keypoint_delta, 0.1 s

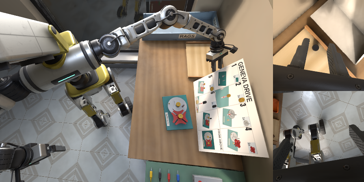R -435 590 -34, 0 100 0, -91 0 -42, 110. L 419 734 439, 26 85 -46, -87 0 -50, 35. Base. Camera 824, -9 92 39, 99 10 0

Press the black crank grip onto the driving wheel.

R500500500 L500524499505500504495500498 B500500500
